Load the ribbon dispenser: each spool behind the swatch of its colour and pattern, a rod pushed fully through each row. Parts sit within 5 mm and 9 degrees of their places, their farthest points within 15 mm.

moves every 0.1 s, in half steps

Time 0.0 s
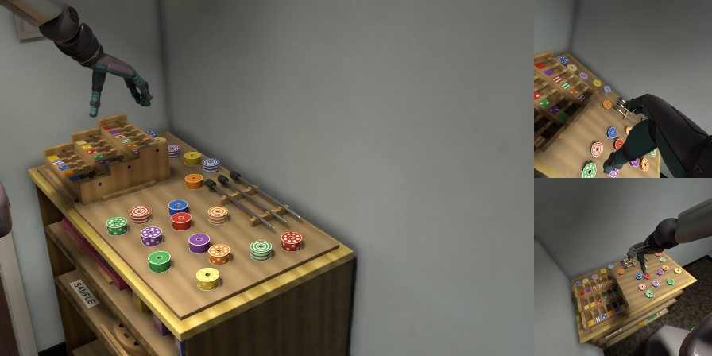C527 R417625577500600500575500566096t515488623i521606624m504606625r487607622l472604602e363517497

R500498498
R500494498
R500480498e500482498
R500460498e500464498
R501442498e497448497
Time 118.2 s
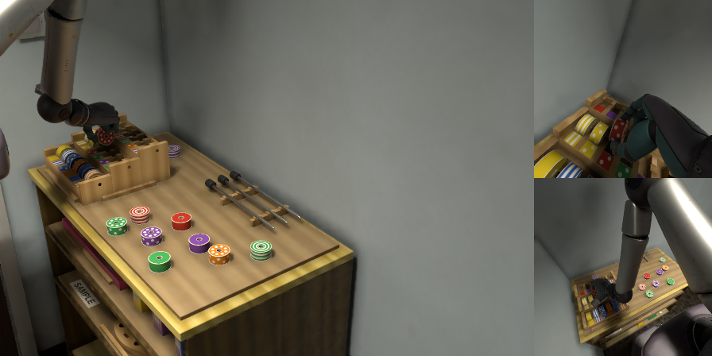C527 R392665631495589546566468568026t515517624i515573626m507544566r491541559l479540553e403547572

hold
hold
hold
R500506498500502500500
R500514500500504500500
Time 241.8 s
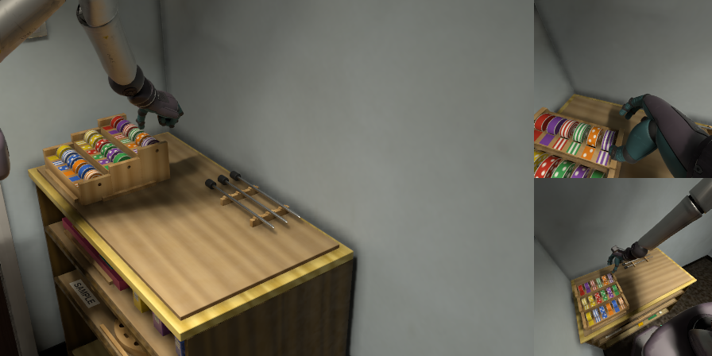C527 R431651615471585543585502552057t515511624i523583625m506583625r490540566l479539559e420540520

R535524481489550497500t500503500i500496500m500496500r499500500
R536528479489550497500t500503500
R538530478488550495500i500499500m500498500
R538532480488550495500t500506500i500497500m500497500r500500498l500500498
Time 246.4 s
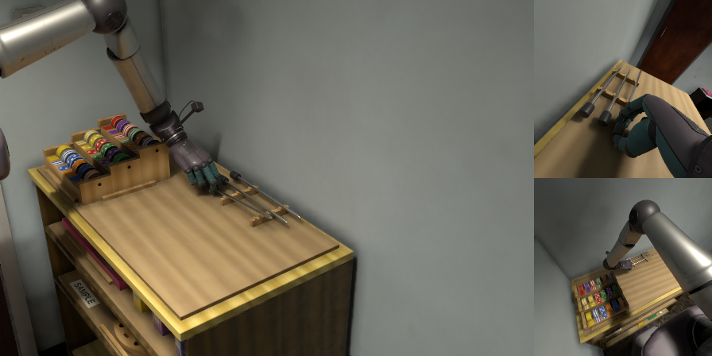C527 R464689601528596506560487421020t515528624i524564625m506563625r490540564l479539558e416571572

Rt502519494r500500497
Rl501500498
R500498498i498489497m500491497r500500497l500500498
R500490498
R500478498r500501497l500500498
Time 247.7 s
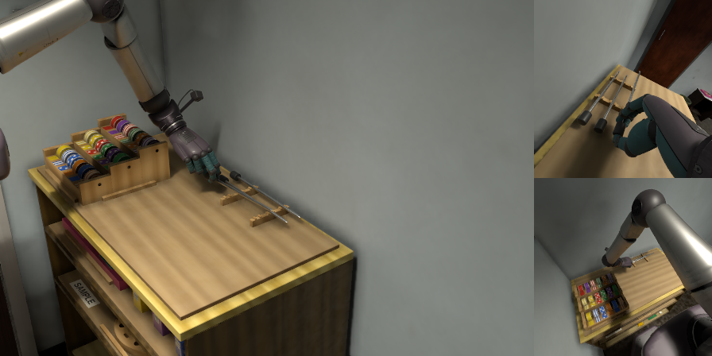C527 R464681601528596506560487421020t515529624i524564626m506563625r490542556l478542551e415564570

R500498498l501499501
hold
Rl501499501
Rl501499501
hold
Rl501499501
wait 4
R500494498500496500500
R500488498500490500500
R499486496498480500500
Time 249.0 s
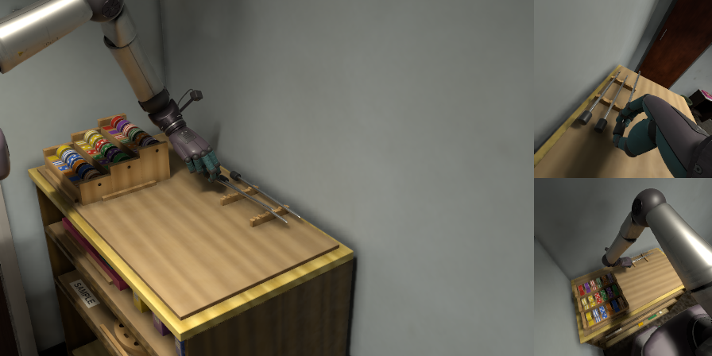C527 R464681601528596506561487422020t515529624i524564626m506563625r490542556l479540553e415564570

R498486492496470501500
R491488480496460501500
R483490465496454501500
R473492449497450503500
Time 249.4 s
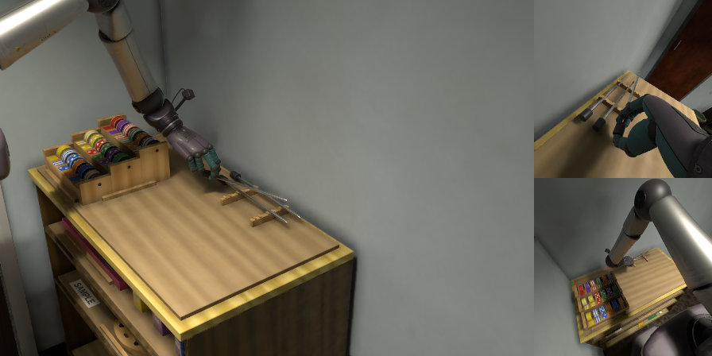C527 R463679599526596510575486435020t515529624i524564626m506563625r490542556l479540553e414558567

R464494439495450503500
R460496430495448503500
R457496424495448503500
R454498421495448503500
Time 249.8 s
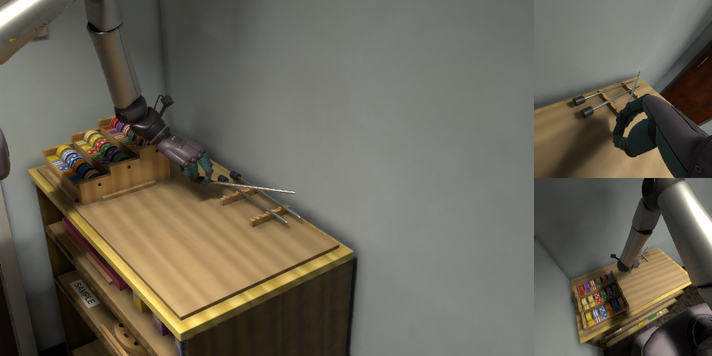C527 R458678589521597514590486460020t515529624i524564626m506563625r490542556l479540553e413550562

R453498419495448503500
R451498417495448503500
R451498417497448503500
R451498419497448503500e533488416
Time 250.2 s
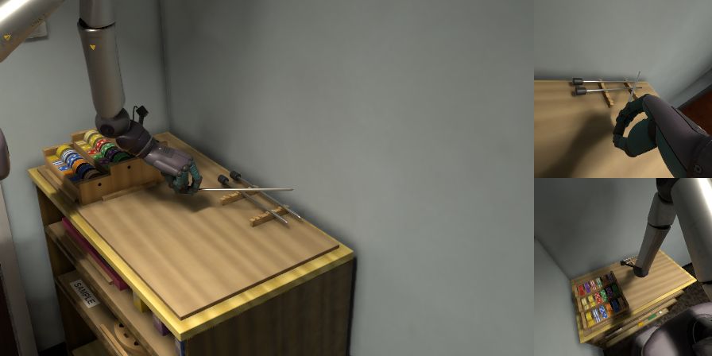C527 R450678576515598516598487487020t515529624i524564626m506563625r490542556l479540553e415546553

R454498421497448503500
R457498424497446503500
R461498427497446503500
R465500432497446503500
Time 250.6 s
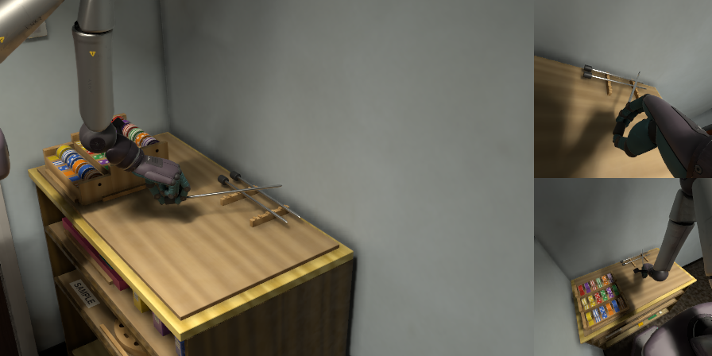C527 R443678564509598517598488516020t515529624i524564626m506563625r490542556l479540553e420544539

R469500433497448503500
R475498438497448503500
R479498439496448501500
R484498444496446501500
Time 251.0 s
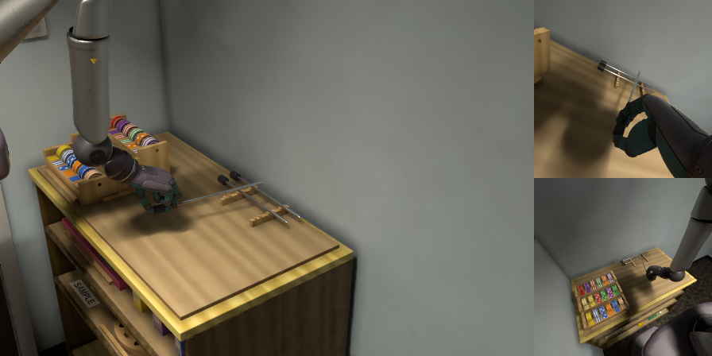C527 R439678554503599516590490544020t515529624i524564626m506563625r490542556l479540553e422543525

R487498446496446501500
R491498449496446499500
R494498452495448497500
R499500455497448497500
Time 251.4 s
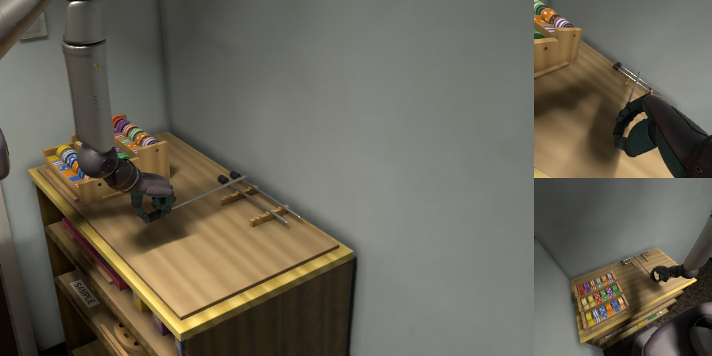C527 R437678546499599514573492568020t515529624i524564626m506563625r490542556l479540553e421542512

R504500458497448497500
R506500459497446497500
R507498463497446497500
R508498465497446497500
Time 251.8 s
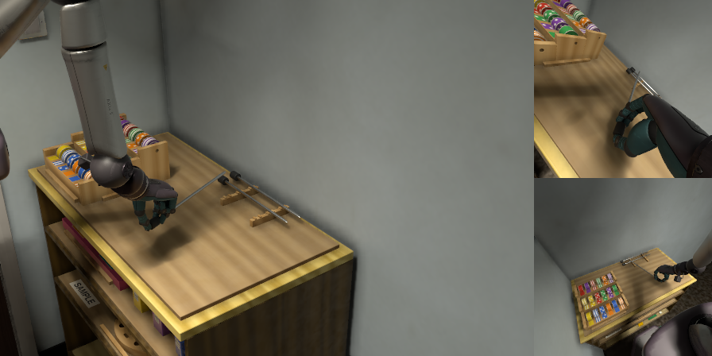C527 R439678539497599512550491586020t515529624i524564626m506563625r490542556l479540553e420542505

R508498467497448497500
R509500469497448497500
R510500473497448497500
R510500475497446497500
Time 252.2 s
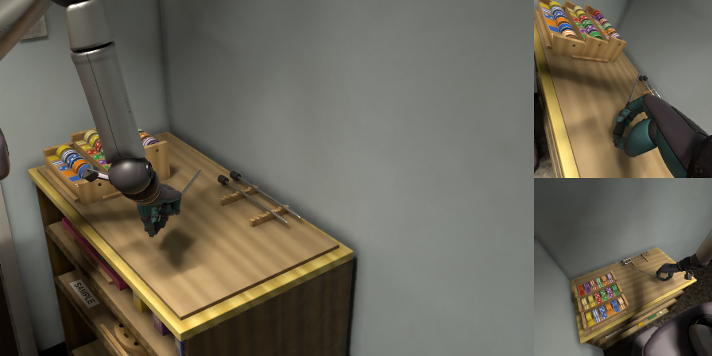C527 R440678534496600509524492597020t515529624i524564626m506563625r490542556l479540553e421544507

R509500477497446495500
R507500478497446495500
R505502480497448497500
R504502484497448497500
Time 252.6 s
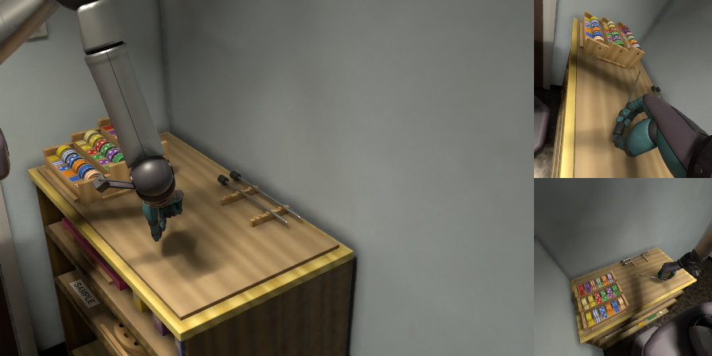C527 R442678531497600506498493600020t515529624i524564626m506563625r490542556l479540553e423546511

R503502489497448497500
R501502494499448496500
R499504496497448497500
R500504498497452497500
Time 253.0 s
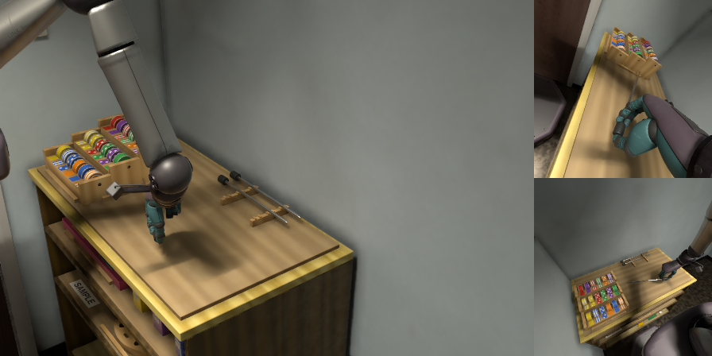C527 R443679529497600504466495594020t515529624i524564626m506563625r490542556l479540553e425548516

R500504498497456497500e506510523
R498502499499462496500
R498502499500468498500
R498500500500474498500
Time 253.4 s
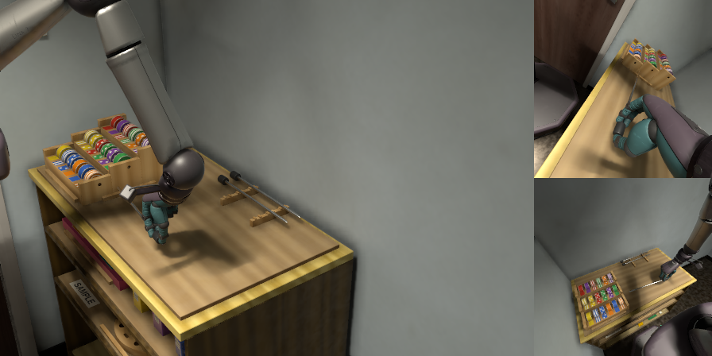C527 R443680529498600502446497584020t515529624i524564626m506563625r490542556l479540553e426550520

R500500498500482498500
R500500500500488498500
R498500500
hold
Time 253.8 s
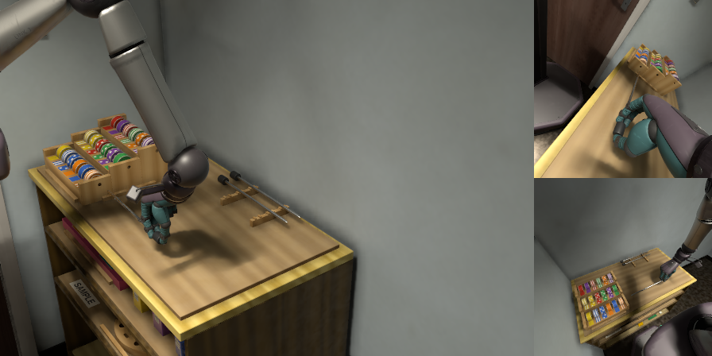C527 R443680529499600502439498579020t515529624i524564626m506563625r490542556l479540553e426551521

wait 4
R496498501
hold
hold
hold
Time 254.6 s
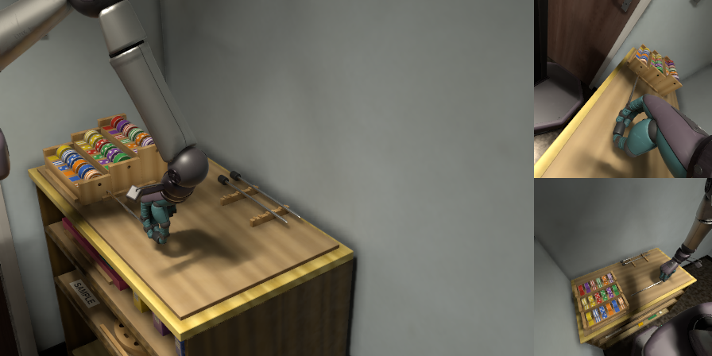C527 R443680529499600502438498579020t515529624i524564626m506563625r490542556l479540553e426551521

hold
R486498512
R475498523
R469498532
R471498534
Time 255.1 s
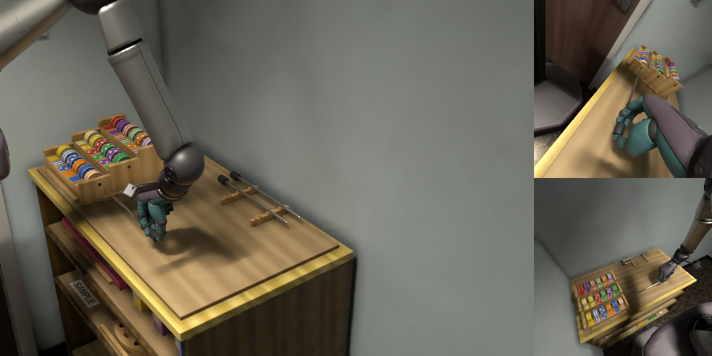C527 R440680532499600502439498579020t515529624i524564626m506563625r490542556l479540553e426549523

R476498529
R481498523
R484498518
R485498516
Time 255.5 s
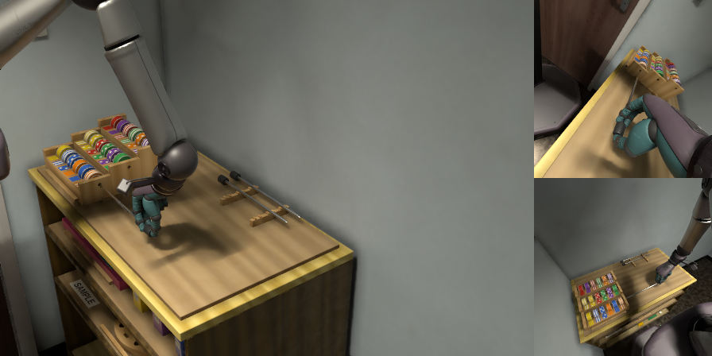C527 R437680536499600502438498579020t515529624i524564626m506563625r490542556l479540553e425548525

R487500515
R489500513
R490500511
R490498509e499498496
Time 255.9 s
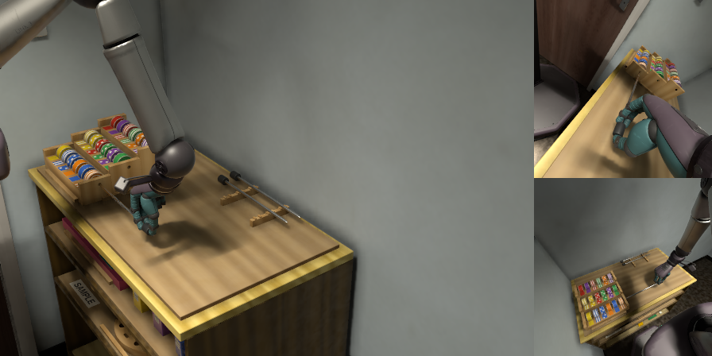C527 R435680538499600502439498579020t515528624i524563626m506562625r490542556l479540553e425548526

hold
hold
hold
hold
R493498506
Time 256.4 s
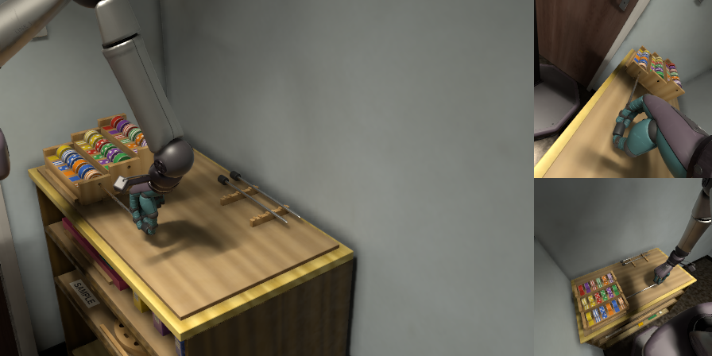C527 R435680538499600502438498579020t515528624i524563626m506562625r490542556l479540553e424547525

R490498511
R487498514
R487498515
R489498513
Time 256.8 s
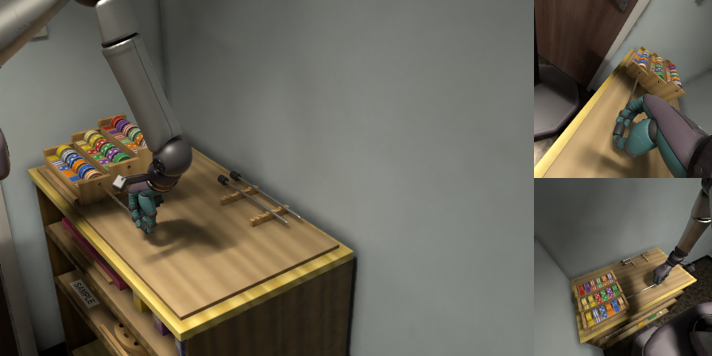C527 R434680539499600501439498579020t515528624i524563626m506562625r490542556l479540553e424547526

R490498511
hold
hold
hold
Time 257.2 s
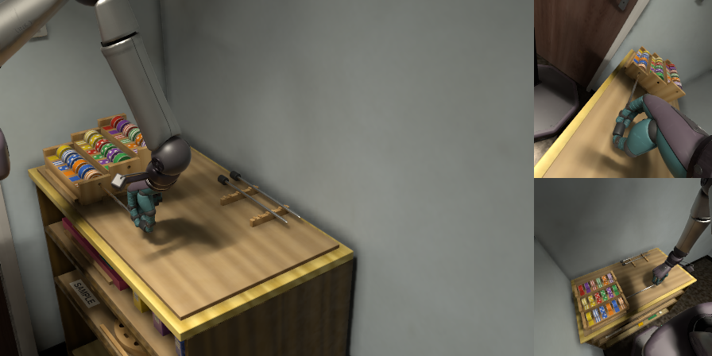C527 R433680541499600501438498579020t515528624i524563626m506562625r490542556l479540553e424547526

hold
R492498508
R488498517500502500500
R482498529
R476498537498502500500
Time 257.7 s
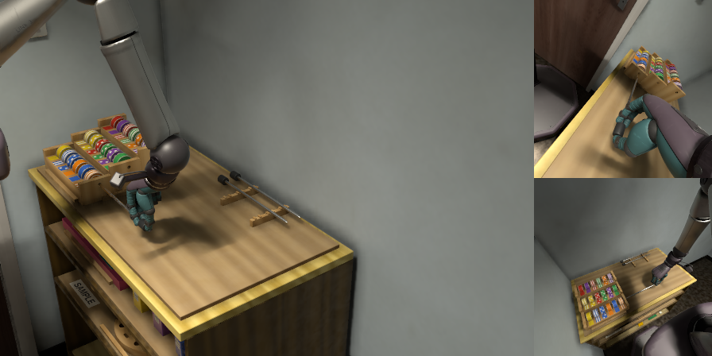C527 R432680543500600501439499579020t515527624i524562626m506562625r490542556l479540553e424546527

R466498547
R458498556
R449498562500500500500
R447498569e489488523
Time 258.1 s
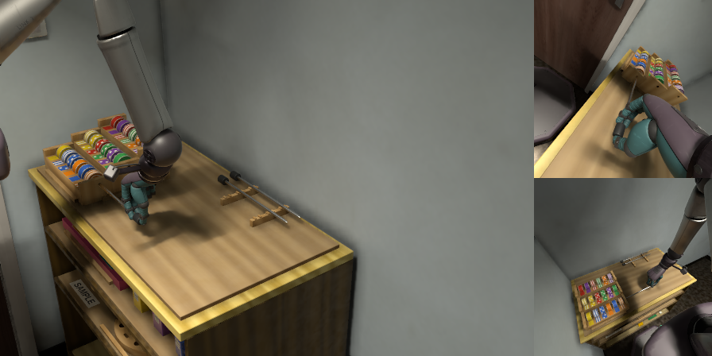C527 R428680550500600500439500579020t515527624i524562625m506562625r490542556l479540553e422545532

R443498570
R443498572
R442498572
R442498572
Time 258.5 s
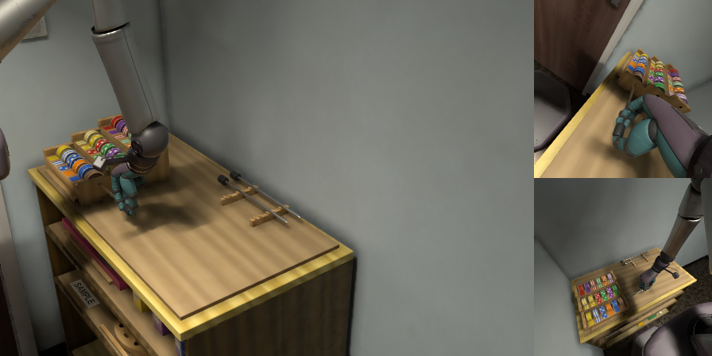C527 R420680560500600500439500579020t515527624i524562625m506561625r490542556l479540553e420543536

R442498572
R442498572
R443496570e492498525
R444496567e493500522
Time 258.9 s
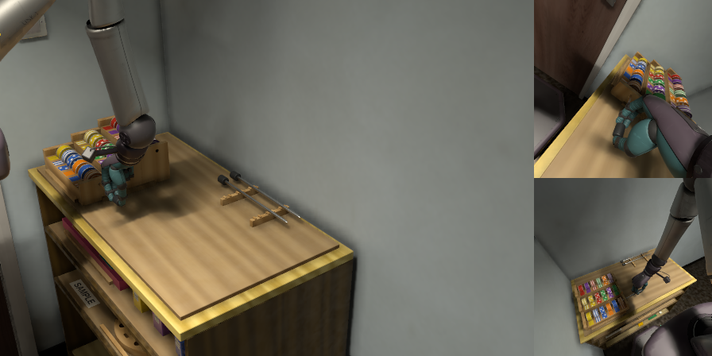C527 R412680570500600500439500579020t514527624i524562625m506561625r490542556l479540553e418542541

R451496561
R456498554
R463498544
R470498536
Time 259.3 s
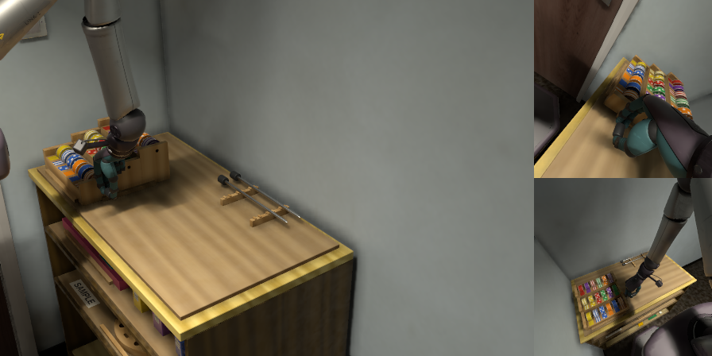C527 R405680579500600500439500579020t515527624i524562625m506562625r490542556l479540553e417542544

hold
hold
hold
Rm500496498l500498501
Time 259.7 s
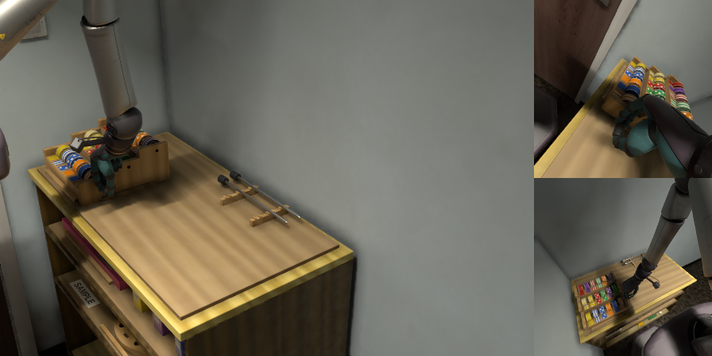C527 R403680582500600500439500579020t515527625i524562625m506561625r490542556l479540553e417543545

hold
hold
hold
hold
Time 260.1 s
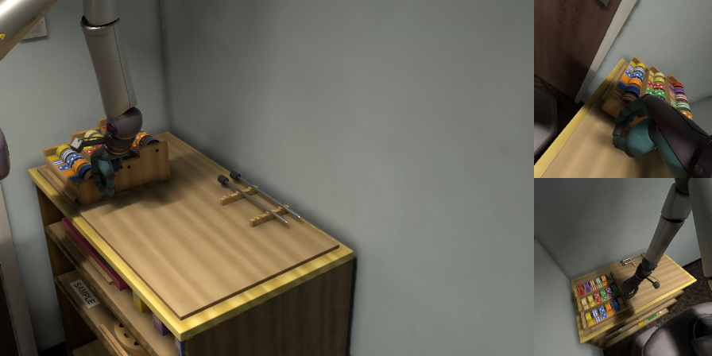C527 R403680582500600500439500580020t515527624i524562625m506561625r490542556l479538554e417543545

R497494503513500509500t502514497i499494498m500497499
R498490500528500520500t500504499i500498499m500499499
R499488496538500528500t500499500i500501500m500501500
R502488493543500531500t500497500i500504500m500503500e552558425
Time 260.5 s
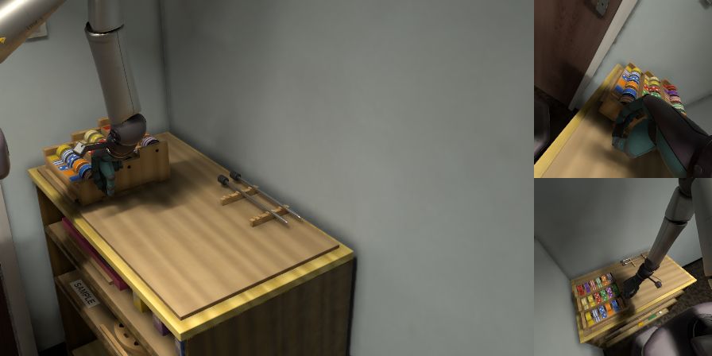C527 R403679582492599510440487579023t515524625i524562625m506562625r490542556l479538554e421546540

R504488493543500533500t500497499i500507500m500507500r500500501
R503490495543500533500t501495499i500510500m500510500r500498503l500500502
R498490500543500533500r500498506l500501504
R491492506541500531500r500499504
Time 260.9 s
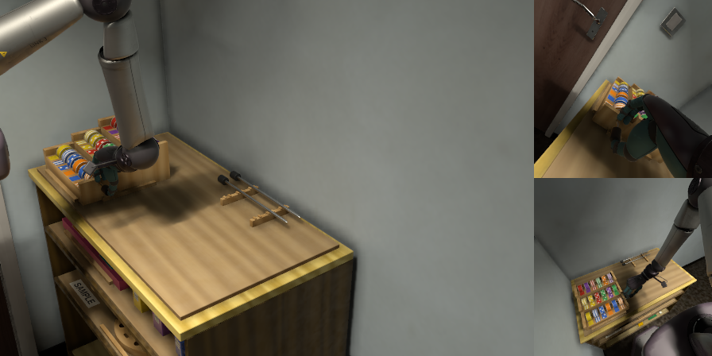C527 R403678583477593530444462574037t515518624i524570625m506570625r490541558l478538555e428556530

R485494516530500523500r500500503l501501503
R479496524t500503500r500500502
R474498529t501507500
R473500531t501509500r500500502l500500501
